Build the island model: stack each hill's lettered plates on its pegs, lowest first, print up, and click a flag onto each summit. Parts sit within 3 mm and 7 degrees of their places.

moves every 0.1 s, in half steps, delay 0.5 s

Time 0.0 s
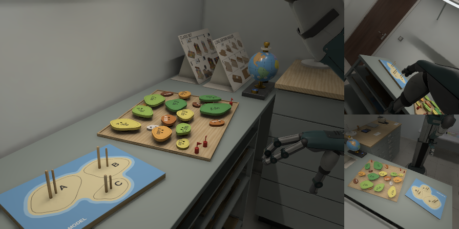C524 R566590385453588507414453521096t515488623i521606624m504606625e555493391

hold
B502500497
B507500488
B515500476
B523499463
R497502503 B530499451
B536498441
R500500502 B542498433
B546497426
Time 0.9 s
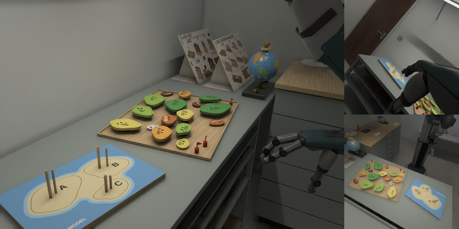C524 R565589387453588508415453523096t515488623i521606624m504606625e554493393

B549496421
B551496418
B552496418
R500500502 B551496420
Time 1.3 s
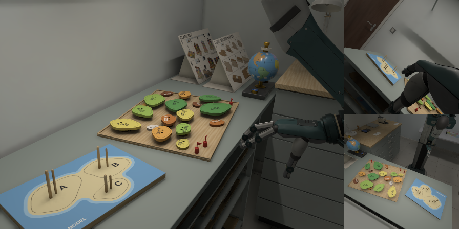C524 R556590403455588515419453535096t515488623i521606624m504606625e547493408

B548496422
B546497428
B541497435
B537498442
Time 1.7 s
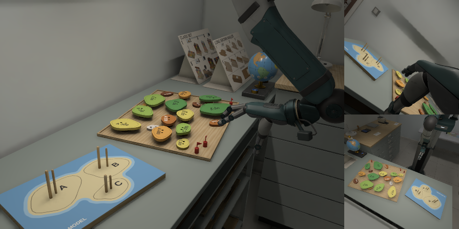C524 R546590430460588525429453552096t515488623i521606624m504606625e539493437

B530498452
B523499464
B515499475
B508499487
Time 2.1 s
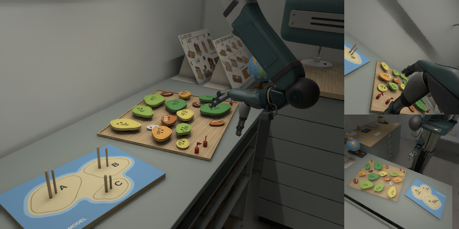C524 R543590458466588533442453566096t515488623i521606624m504606625e537493467

R499498496
hold
hold
hold
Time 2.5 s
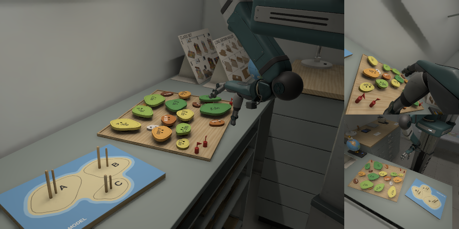C524 R544590475470588537451453573096t515488623i521606624m504606625e540493486

hold
R483500524 B500500500
R465498551
R446492578498500500500
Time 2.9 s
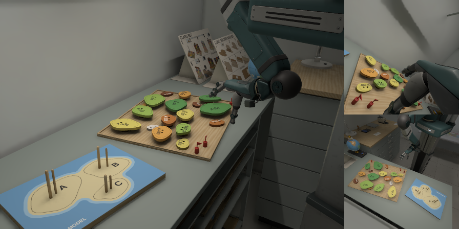C524 R544590476471588537452453574096t515488623i521606624m504606625e540493489

R437484593492502500500
R437464599484506500500
R443442599477510499500
R455420590469516499500
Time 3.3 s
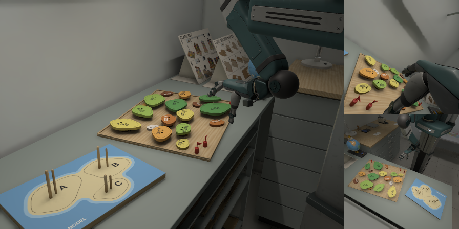C524 R542590479471588537452453574096t515488623i521606624m504606625e540492489

R466404582461520499500
R475392571457524500500
R482386564454526498500
R487382558452528497500
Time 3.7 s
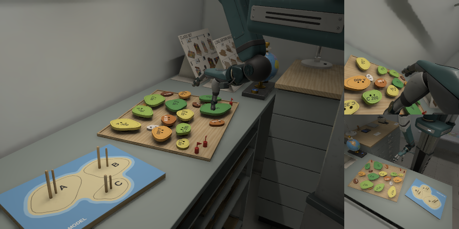C524 R529585497472591531454459579096t515488623i521606624m504606625e539472491

R491382558454528494500
R490384556454530494500
R490384556455532494500
R490384556455532492500
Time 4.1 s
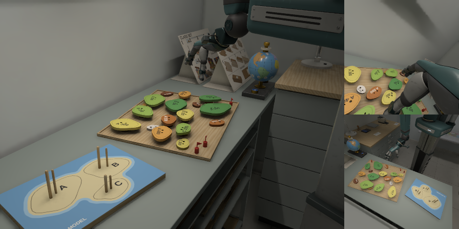C524 R522566513475596509466482592096t515488623i521606624m504606625e547437485

R490386556457532490500
R490386556457532490500
R492386555458534487500
R492386553460534485500
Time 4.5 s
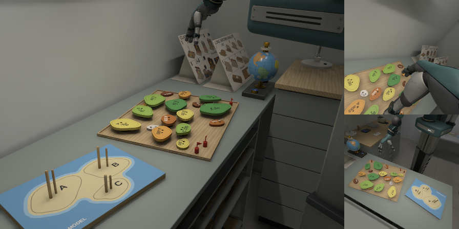C524 R519542523477596483487514598096t515488623i521606624m504606625e559412470

R490388554460534485500
R487392552463532482500
R488398548465530483500
R491418539472524484500
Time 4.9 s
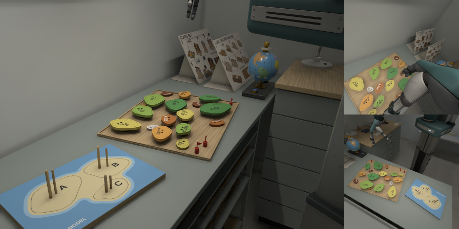C524 R517518534476589461511543590096t515488623i521606624m504606625e564406465

R494438528479518488500
R497468515488510493500
R501490504
hold
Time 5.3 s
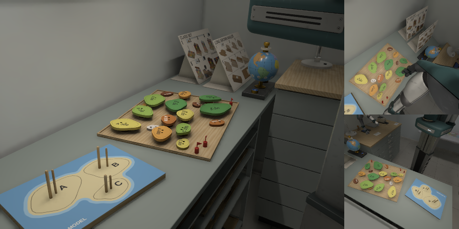C524 R515494544474579444536561570096t515488623i521606624m504606625e561413473

hold
hold
hold
hold
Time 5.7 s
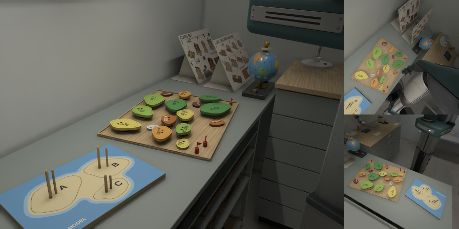C524 R513483549473574438549566557096t515488623i521606624m504606625e557425483

R500502500
hold
hold
hold
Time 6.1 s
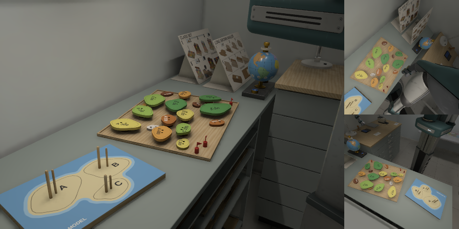C524 R514483549473574438548566557096t515488623i521606624m504606625e557425483

hold
R500506500e498508500
R500514500e498518500
R500524500e500526500
R500530500e500532500
R500538500e500538500
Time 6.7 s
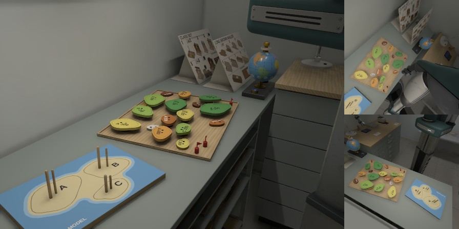C524 R514483549473574438548566557096t515488623i521606624m504606625e557426483

R500544500e500544500
R500550500e500546500
R500558500e500548500
R500554500e500548500
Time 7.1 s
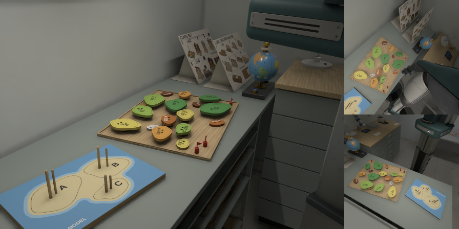C524 R513487549473574438548566557096t515488623i521606624m504606625e557429483

R500550500e500548500
R500548500e500546500
R500546500e500546500
R500546500e500546500
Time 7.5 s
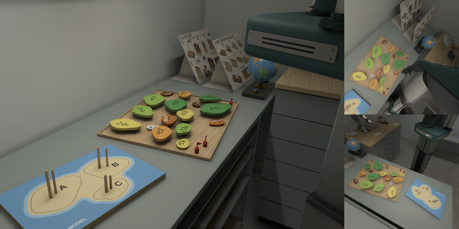C524 R513497549473574438548566557096t515488623i521606624m504606625e557437483

R500546500e500546500
R500544500e500546500
R500544500e500546500
R500544500e500546500
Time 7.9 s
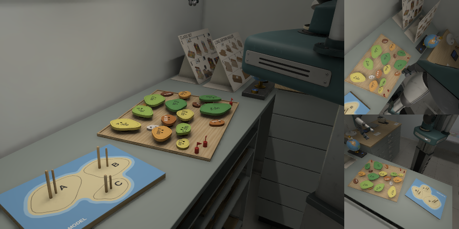C524 R513507549473574438548566557096t515488623i521606624m504606625e557447483

R500546500e500546500
R500548500e500546500
R500546500e500546500
R502546500e500546500
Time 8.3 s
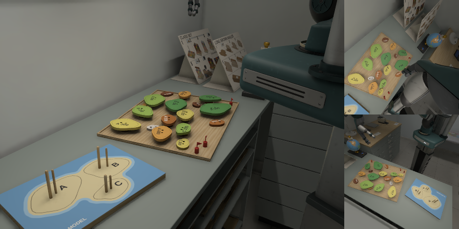C524 R513517549473574438548566557096t515488623i521606624m504606625e557456483

R502544500e500546500
R500544500e500546500
R500544500e500546500
R500548500e500546500
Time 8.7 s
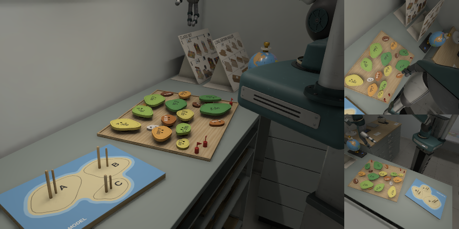C524 R513526549473574438548566557096t515488623i521606624m504606625e557466483

R500548500e500546500
R500546500e500546500
R500544500e500546500
R500544500e500546500
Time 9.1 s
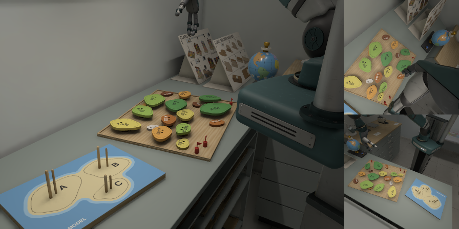C524 R513535549473574438548566557096t515488623i521606624m504606625e557475483

R500542500e500546500
R500546500e500546500
R500544500e500546500
R500546500e500546500
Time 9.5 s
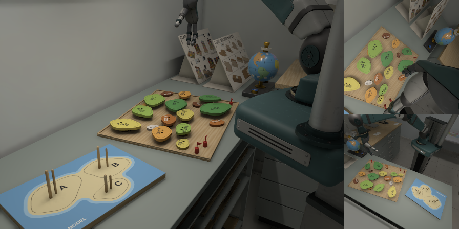C524 R513545549473574438548566557096t515488623i521606624m504606625e557485483

R500546500e500546500
R500544500e500546500
R500538500e500546500
R500530500e500542500
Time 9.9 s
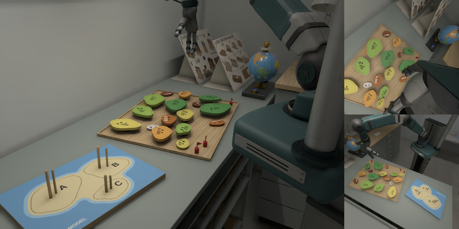C524 R513554549473574438548566557096t515488623i521606624m504606625e557494483

R500522498e500530500
R500514498e500516500
hold
hold
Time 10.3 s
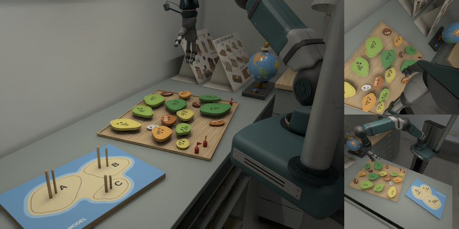C524 R513563549473574438548566557096t515488623i521606624m504606625e557503483

hold
R482506475502500501500
R461508447507498503500
R440510419513498503500
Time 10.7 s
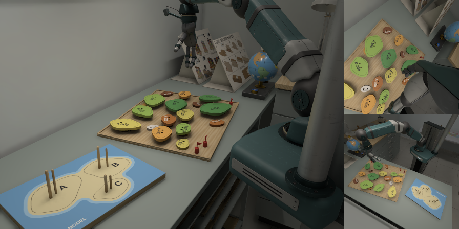C524 R513567549473574438548566557096t515488623i521606624m504606625e557510483

R431512405514498507500
R427514396514498507500
R426514392514496509500
R429516389515496511500
R433516388513496511500
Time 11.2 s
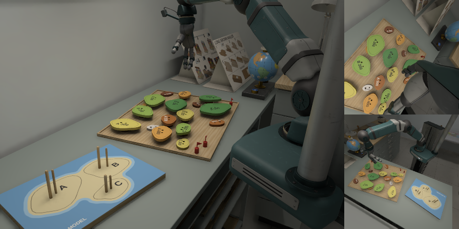C524 R510568544473575439548565559096t515488623i521606624m504606625e556505479

R440516384513496513500
R444516382511496514500
R451516378510496516500
R458516378508496517500
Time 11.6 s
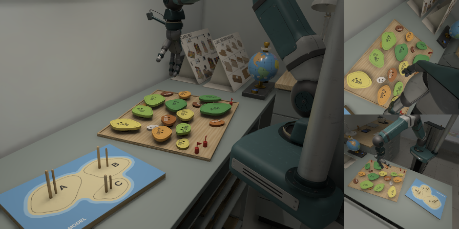C524 R495571524470579446543561566096t515488623i521606624m504606625e555492462

R465516375508496517500
R472518371506496519500
R480518367505496519500
R486520368503494520500
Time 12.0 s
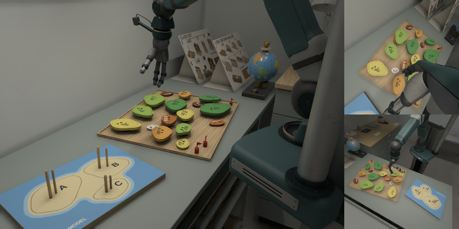C524 R482575500464581453535558573096t515488623i521606624m504606625e557484448

R490520367501494520500
R496520366499494521500
R500518369497494521500
R504518376494492520500
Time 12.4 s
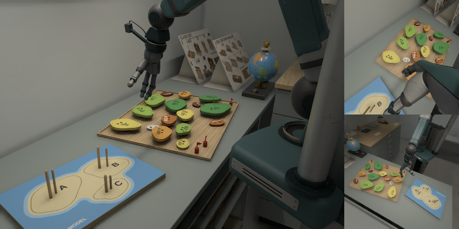C524 R475578475456578456526558577096t515488623i521606624m504606625e562479436

R503516397493492516500
R502512421494494512500
R500506455
R501502479499498502500
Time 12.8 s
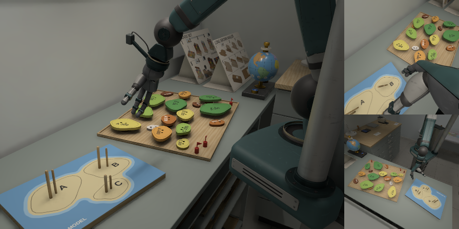C524 R473582449446571455514561578096t515488623i521606624m504606625e569476427

hold
hold
hold
hold
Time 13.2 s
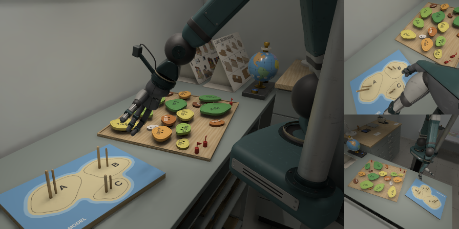C524 R474585428441563450503564577096t515488623i521606624m504606625e572475423

hold
hold
hold
hold
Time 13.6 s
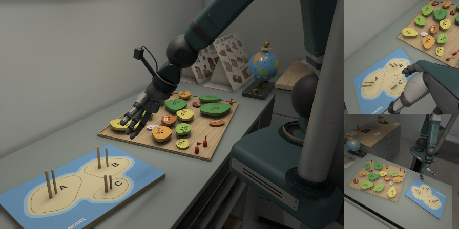C524 R474585426440562449502565576096t515488623i521606624m504606625e572475422

hold
R486496511509486494500
R472494523518468488500
R461490536524452480500
R454490541528440477500
R451488544527432475500
R449488545525430474500
R449488545521428475500
R450490542517428478500
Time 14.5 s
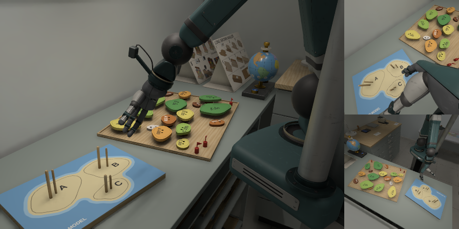C524 R472584428448567447496560580096t515488623i521606624m504606625e570476423

R450492540513426478500
R451492538512426479500
R451492538508424480500
R455492535506424480500
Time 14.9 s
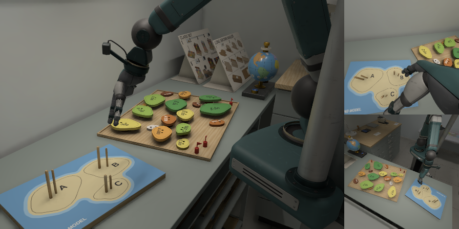C524 R464583436487583446468548582096t515488623i521606624m504606625e557480427

R457494535504426481500
R460494532500432484500
R467496526499444486500
R475496518498458490500
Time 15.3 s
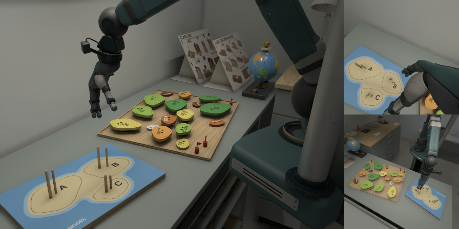C524 R455581445526587458438548562096t515488623i521606624m504606625e542488432

R488498509499476496500
hold
R502498501500498500500
hold
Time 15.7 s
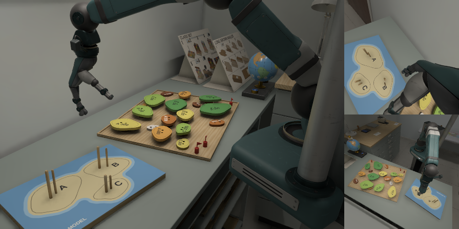C524 R447580452554582482422557526096t515488623i521606624m504606625e527502436

hold
hold
R500500500
hold
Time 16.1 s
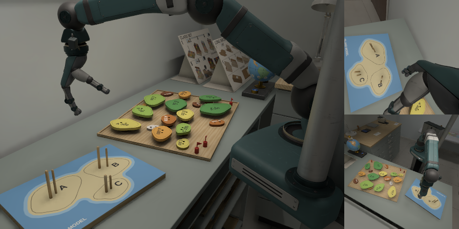C524 R444579455560580492421561510096t515488623i521606624m504606625e521509438

hold
hold
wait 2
Rt500499500i500501500
Rt500494498i500507497m500504498
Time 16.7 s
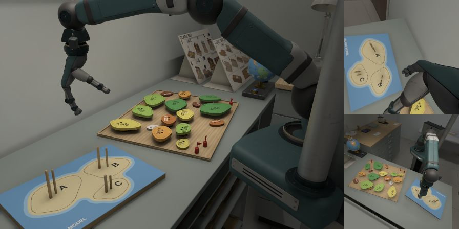C524 R444579455560580493421561510096t515488623i521606624m504606625e521509438

Rt498486493i500516491m500512493
Rt498481488i500522485m500519487
Rt501482486i500519485m500515488
Rt501488489m500513489
Rt500494494
hold
Rt501499499
R504504491501504506500t501503503i500499500m500500501
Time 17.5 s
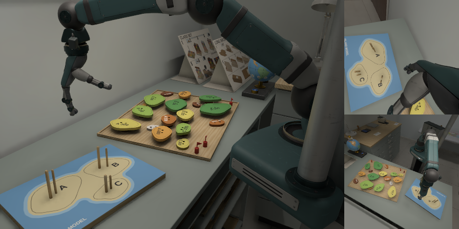C524 R444579455560580493421561510096t513472615i521622615m504621616e521509438

R512512471505514519500t501508505i500493504m500497502
R525520447506526534500t500503502i500496503m500497503
R537528428505534548500t500507504i500496503m500497501
R543536418499538558500t500498499i500501500m500499502
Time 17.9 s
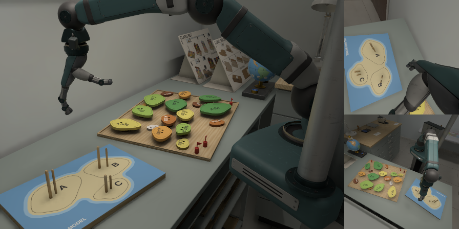C524 R444579455560580493421561510096t514464607i521630607m504630608e521509438

R547542411492540563500t500505503i500496502m500497501
R548546407484538565500t501521511i499485507m500490504
R550550406478534567500t500500501i500501500m500499500
R549550409472528564500t500508504i500496502m500497501
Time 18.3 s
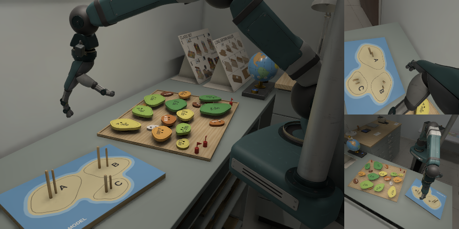C524 R447583448545588488414547521096t515469610i521625610m504628610e529499434

R545548412465522561500t499487493i501508496m500504499
R537544422465516553500m500503500
R531536437469510542500t500491495m500503500
R521524456476506530500
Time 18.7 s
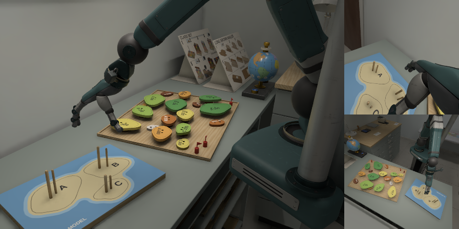C524 R454591430498597475411510544096t516480617i521616615m504621613e549484426

R511512477
R502504491
hold
hold
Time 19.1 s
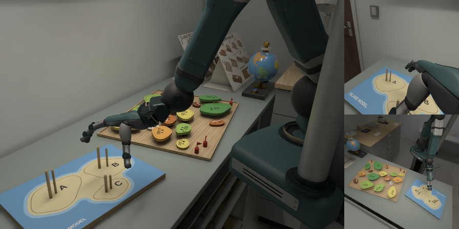C524 R461600413457580458419487557096t515470612i521623612m504625612e549483422

hold
hold
R500498498
hold
hold
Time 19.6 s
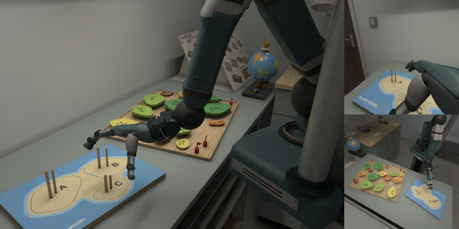C524 R463602409449572453421484560096t515469611i522624611m504625612e542487420

hold
B499500498
B493500489
B484500473
R502498500 B475501456
R502498501 B467502443
